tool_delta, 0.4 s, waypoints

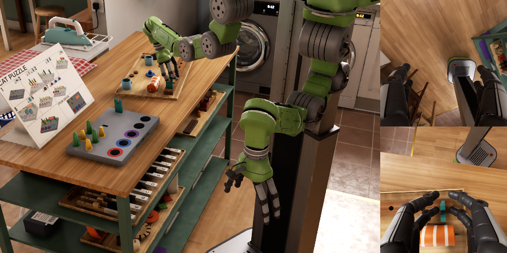R -74 927 1932, 34 94 -7, -19 0 -98, 17, tips 18 -15 147, 18 17 147, -18 18 146, -18 -17 147. L 163 790 908, 0 100 0, -59 0 81, 126, tips 18 74 147, 18 -74 147, -18 -74 147, -18 74 147. Base. Camera 1016, 0 53 85, 100 -1 0

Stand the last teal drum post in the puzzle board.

R494501513500499500484t500510500i500492500m500494500r500508500 L500500500 B500500500
